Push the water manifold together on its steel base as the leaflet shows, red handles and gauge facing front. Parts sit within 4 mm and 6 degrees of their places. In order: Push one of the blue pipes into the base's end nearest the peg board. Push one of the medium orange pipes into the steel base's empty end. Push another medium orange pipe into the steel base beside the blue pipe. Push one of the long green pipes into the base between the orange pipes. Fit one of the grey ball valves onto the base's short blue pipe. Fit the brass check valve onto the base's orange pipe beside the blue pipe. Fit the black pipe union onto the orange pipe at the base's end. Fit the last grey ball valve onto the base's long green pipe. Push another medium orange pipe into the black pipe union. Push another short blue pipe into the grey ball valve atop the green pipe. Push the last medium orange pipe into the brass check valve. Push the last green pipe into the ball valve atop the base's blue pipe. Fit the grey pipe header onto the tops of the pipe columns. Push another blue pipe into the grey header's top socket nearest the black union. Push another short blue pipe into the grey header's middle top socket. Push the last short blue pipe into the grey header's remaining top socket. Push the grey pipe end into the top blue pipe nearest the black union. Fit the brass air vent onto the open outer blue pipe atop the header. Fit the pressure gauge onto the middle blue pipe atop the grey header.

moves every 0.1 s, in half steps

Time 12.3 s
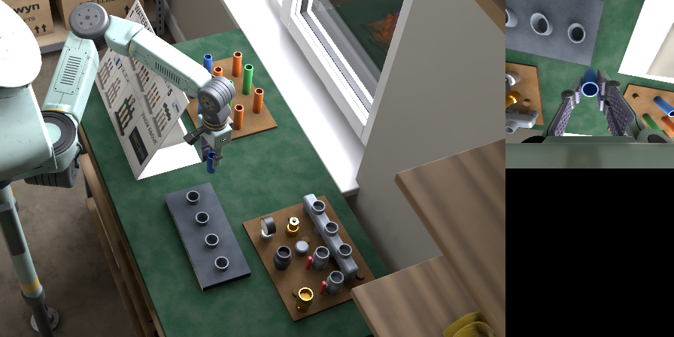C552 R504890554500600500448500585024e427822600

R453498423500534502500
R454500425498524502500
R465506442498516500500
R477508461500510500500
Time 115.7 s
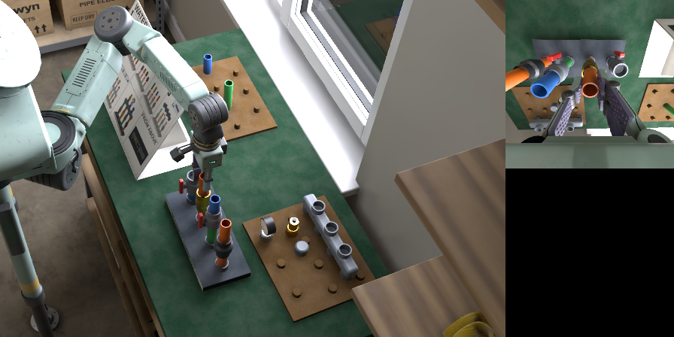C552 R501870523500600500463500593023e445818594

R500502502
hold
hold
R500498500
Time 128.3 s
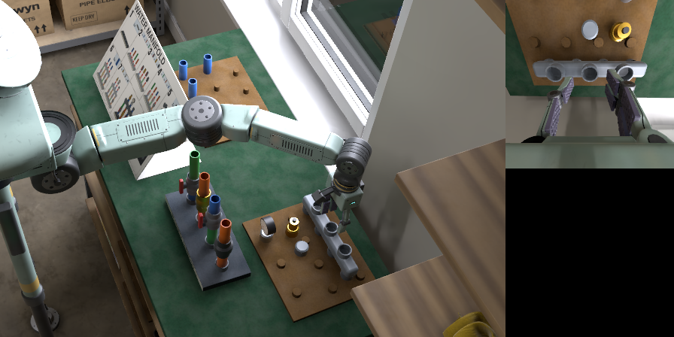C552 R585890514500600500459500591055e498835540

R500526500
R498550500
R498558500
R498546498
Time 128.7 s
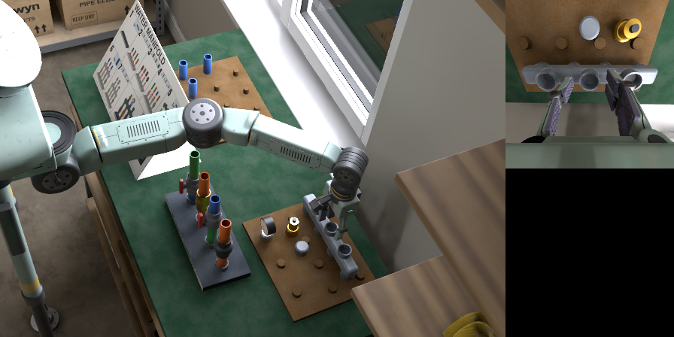C552 R584900514500600500459500591055e498839542

R498524498
hold
hold
R502500500500498500460
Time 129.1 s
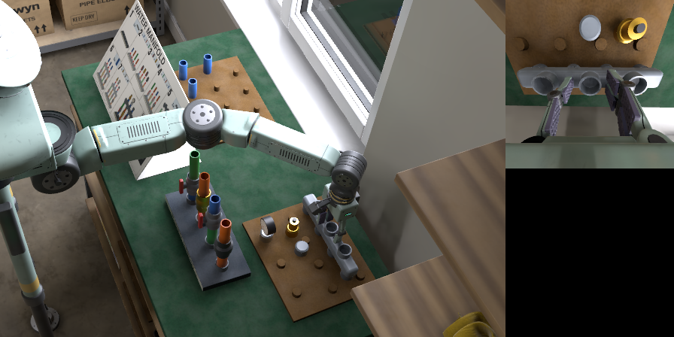C552 R584902514500600500458500591055e498841542

R502500500500498500460
R500500500500500500460
R500500500500502500460
R500500502500500500460
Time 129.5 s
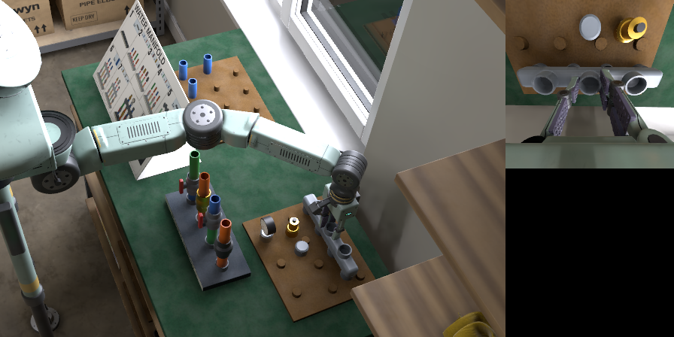C552 R584902514500600500458500591034e498841542

hold
hold
hold
hold
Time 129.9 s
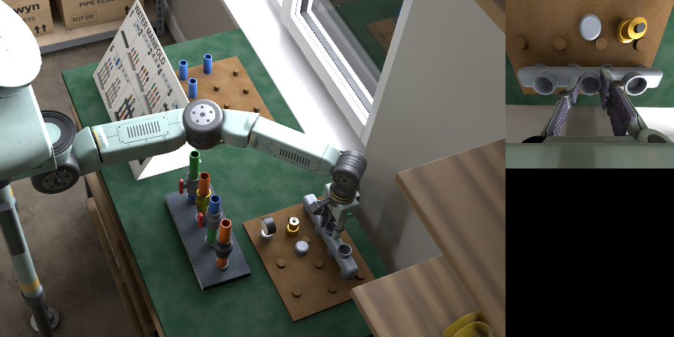C552 R584902514500600500458500591033e498841542

hold
R500474500
R496448499
R482434500
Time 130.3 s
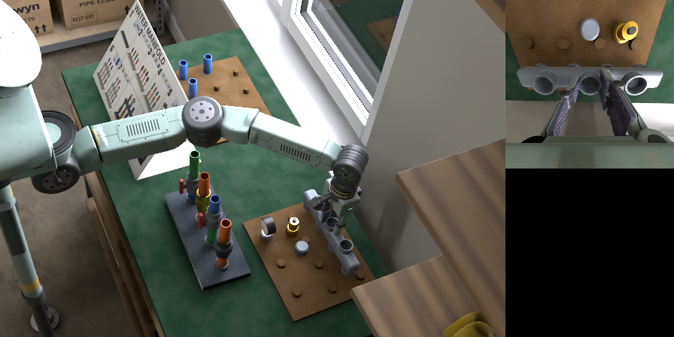C552 R583895514500600500458500591033e498838542

R463436501
R440434502500502498500
R424428503
R413426505500502500500e449442567
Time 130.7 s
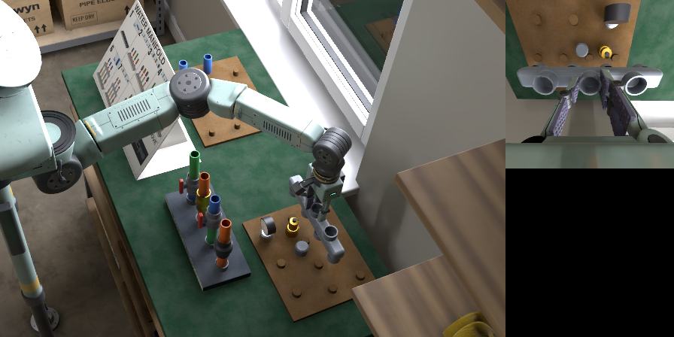C552 R570880514502600501459500591033e491828555

R412430502
R408436499
R404438501499502504500
R404440501
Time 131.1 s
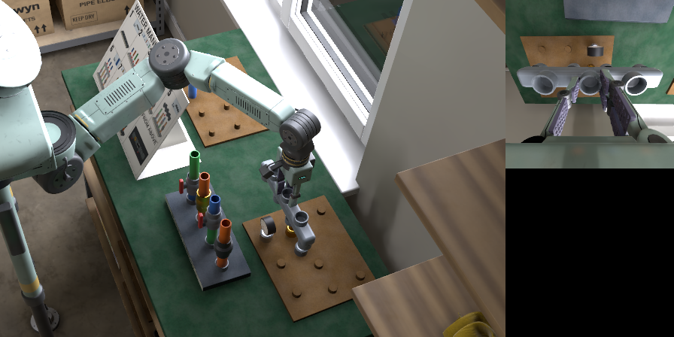C552 R550867515502600501460500592033e479817568

R404438501499502504500
R404440501499502504500e451480539
R404442501500502502500e455494540
R404442501500502502500
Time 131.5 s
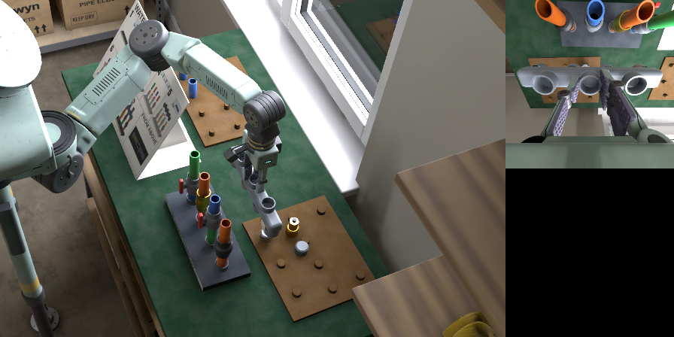C552 R529854515502600501461500592033e467812577

R404442501
R406444501499502504500
R412450502
R433464500
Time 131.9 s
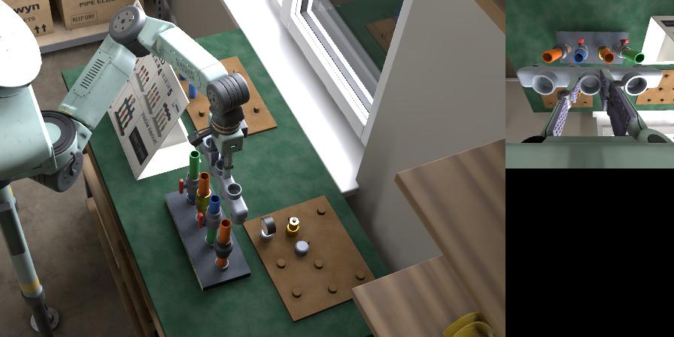C552 R509843515501600501462500592033e456807583

R451478500
R476490499
R492496500
hold
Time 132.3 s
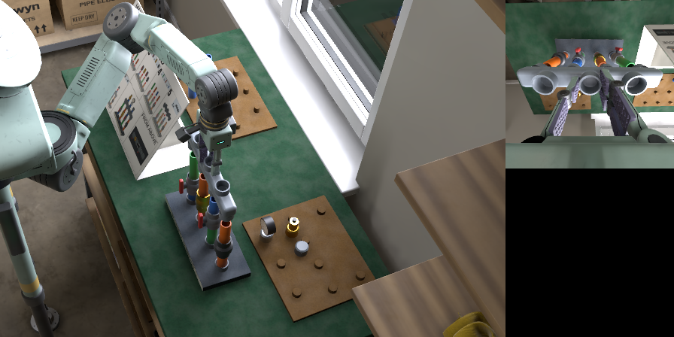C552 R504841515500600501462499592033e452806584

hold
R500520498
R500540498
R500538500
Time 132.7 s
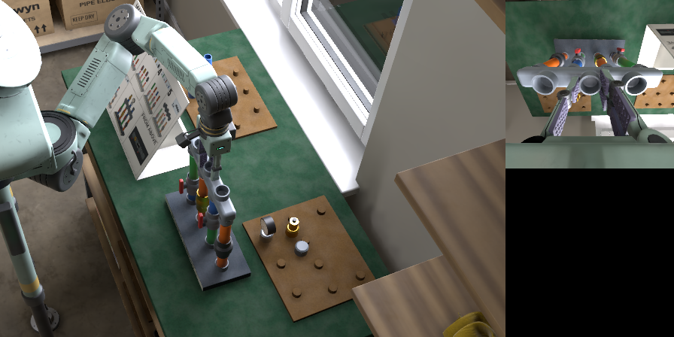C552 R504847515500600501462499593033e453808585

R500526500498502500500
R498512500
R498502500500500500500
R500498500
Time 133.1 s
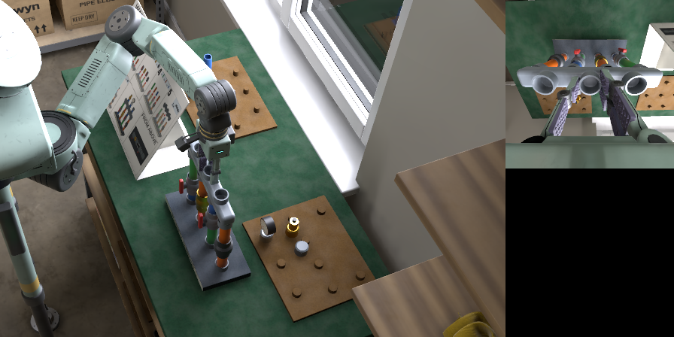C552 R504850515500600500463500593033e453810586

hold
R500500500
R500508500
R500518500
R500522500
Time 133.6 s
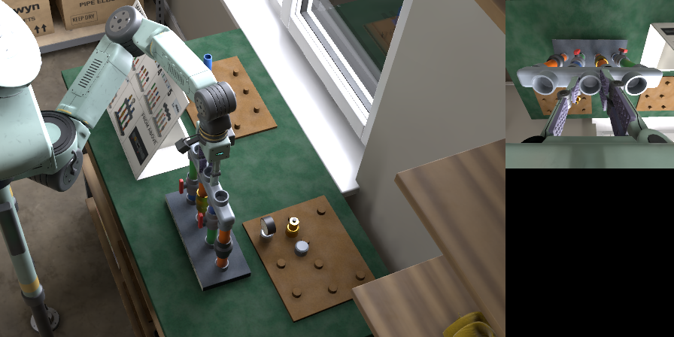C552 R504852515500600500463500593033e453811587

R500520500
R500512500
hold
Re496496501
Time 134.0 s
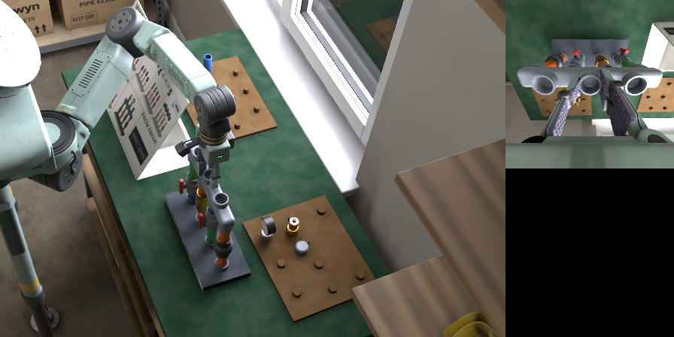C552 R504854515500600500462500593033e453812587

hold
hold
R500504500500500500514
R500500500
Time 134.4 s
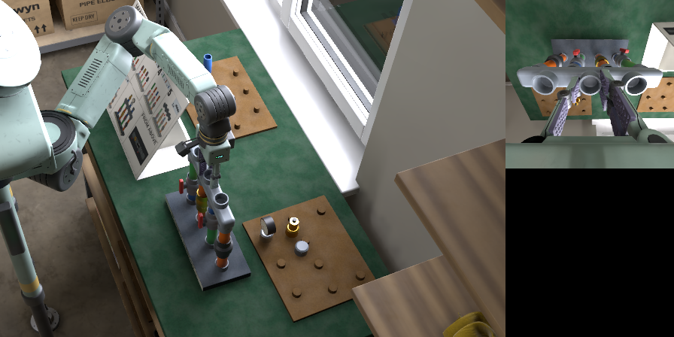C552 R504854515500600500462500593034e453811587

hold
hold
hold
hold
hold
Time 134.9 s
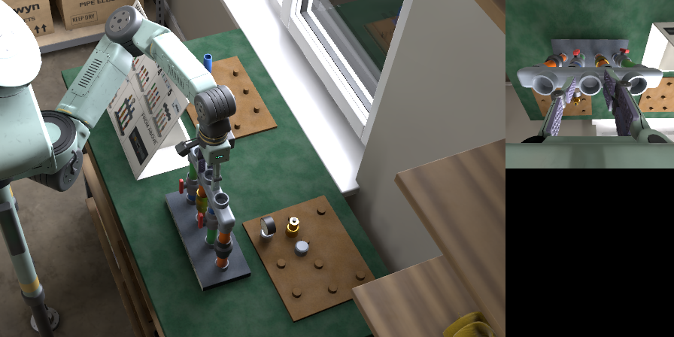C552 R504854515500600500462500593047e453811587

R500476502
R501456506
R500456529500498500500
R501470555500494500500
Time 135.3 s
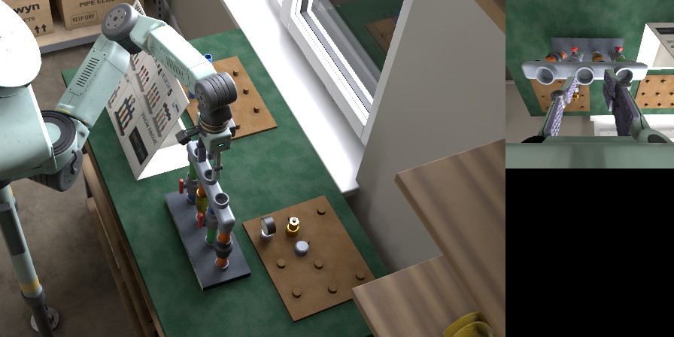C552 R504846519500600500461500592047e451809587

R502478580500492500500
R503482597502492500500
R503488605502490500500
R503492605502490498500e446514526
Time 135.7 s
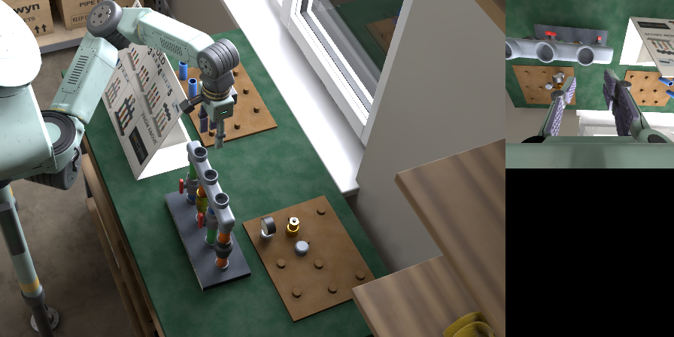C552 R505843540501600500455500589047e441813593

R503498605502490498500
R503502607504488499500e442500515
R503512605504484499500e439490510
R501520602505482497500e447500511
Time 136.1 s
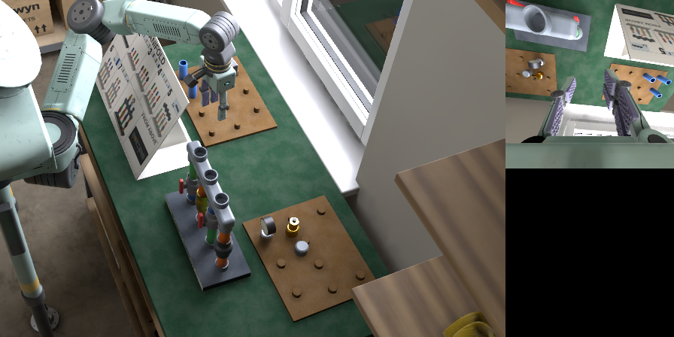C552 R505844563501600502446499584047e429814597

R500534600505482495500e454518515
R500546598505480495500
R499550596505480495500
R497546593505482497500
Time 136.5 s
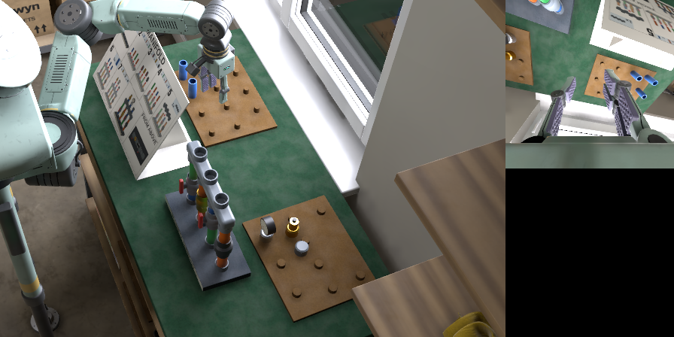C552 R505853584504600505435499576047e420819600

R494544597505484497500
R494542599505484497500
R494540597505482497500
R492540596505480497500
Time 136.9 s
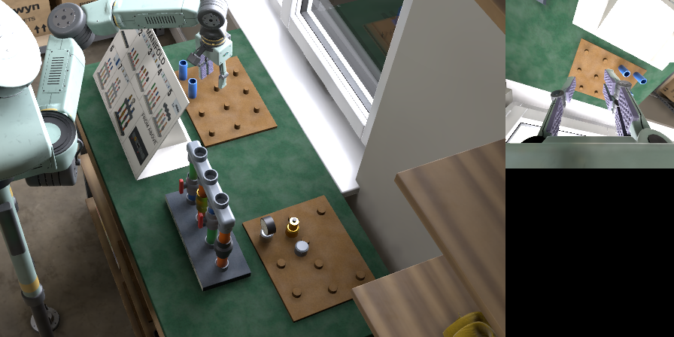C552 R504862606505600508425498567047e414825602

R492542598505476495500
R494542597505474495500
R494544597505476495500
R494544597505480495500
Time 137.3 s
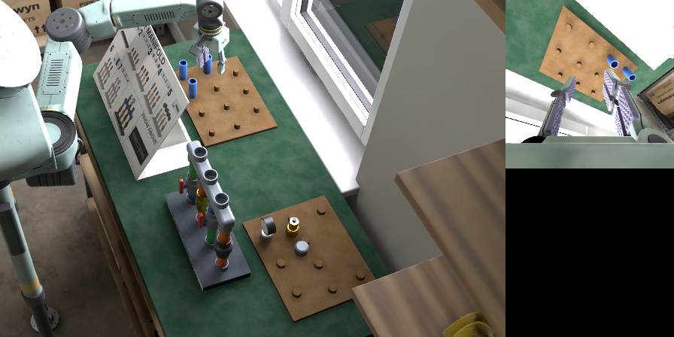C552 R502872627506599512415499552047e411830604

R494544597505484497500
R494544597504486499500
R495544593504488499500
R495546593503490496500
